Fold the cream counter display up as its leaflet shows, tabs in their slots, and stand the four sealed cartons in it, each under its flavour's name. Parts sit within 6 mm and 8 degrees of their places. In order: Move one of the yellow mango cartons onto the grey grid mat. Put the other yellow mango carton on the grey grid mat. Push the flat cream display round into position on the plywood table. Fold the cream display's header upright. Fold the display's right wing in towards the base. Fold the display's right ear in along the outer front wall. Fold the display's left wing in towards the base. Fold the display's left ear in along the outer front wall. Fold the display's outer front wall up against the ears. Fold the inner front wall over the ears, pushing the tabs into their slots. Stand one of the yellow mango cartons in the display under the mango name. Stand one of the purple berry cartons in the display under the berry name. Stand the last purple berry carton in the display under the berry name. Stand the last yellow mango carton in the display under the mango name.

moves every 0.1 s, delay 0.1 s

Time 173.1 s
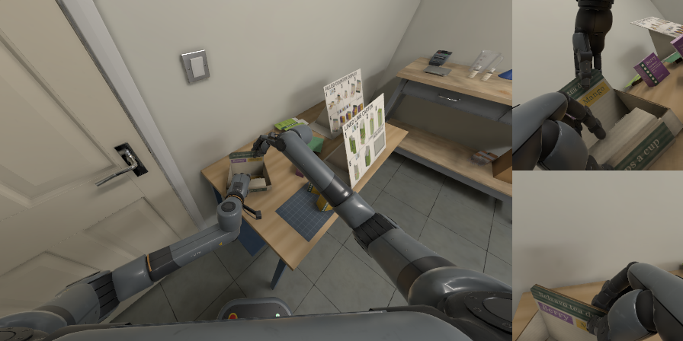C548 R497626383444581485477502597000t519545622i525558624m506557623r487556621e572603289 L489645360507584555489555417018t517476624i526428626m506456575r487460567e410613259

L502510508481494501500t500493499i499509498m500500499r500500499
L503510506481494502500t500492499i499509498m500500498r500500498
L503510505481493501500i499509498m500500497r500500497
L503510504481493500500t501494499
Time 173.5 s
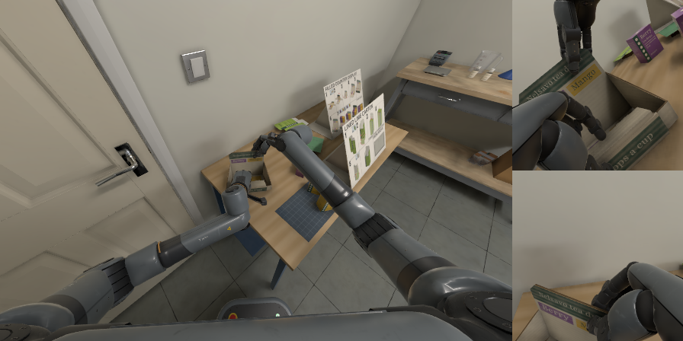C548 R497626383444581485477502597000t519545622i525558624m506557623r487556621e572603289 L489648361501595531497531405014t516474623i526431625m506456574r487460565e415612266

L503510504481492500500
L502509504482492500500t502494499
L502507503486494499500t501494499
L502505502491496499500t501494499i500502500
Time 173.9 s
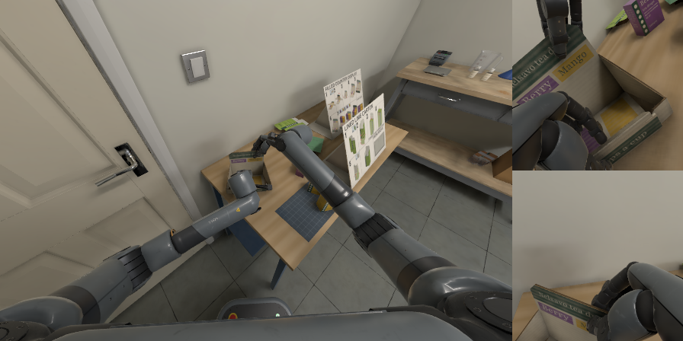C548 R497626383444581485477502597000t519545622i525558624m506557623r487556621e572603289 L490651361500600506508506401008t517471623i525437624m506456572r487460564e423612273

L501504503495498500500t501494499i500503500m500500499
Lt501494498i500504499r500499499
Lt501494499i500505499
Lt501493498i500506498m500500499
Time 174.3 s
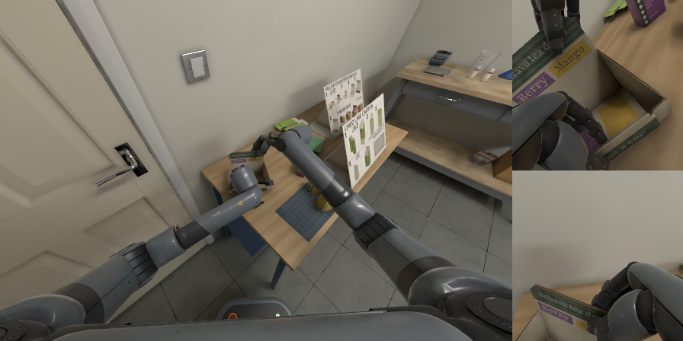C548 R497626383444581485477502597000t519545622i525558624m506557623r487556621e572603289 L490651360500600500511500401005t516468623i525437624m506456571r487459563e426611275

Lt501492498i499507498r500500499
Lt501491498i499508498m500500498
Lt501490498i499509498r500500498
Lt502489497i499510497
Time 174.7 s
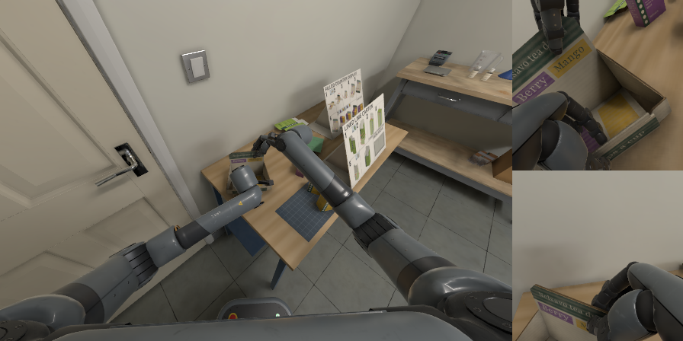C548 R497626383444581485477502597000t519545622i525558624m506557623r487556621e572603289 L490651360500600500511500401004t516467623i525438624m506456570r487459562e426611275

Lt502488496i499512496m500500499
L500503502t502487496i499513496
L500503501499500500500t502487496i499514495
L501503501t502487496i499516495
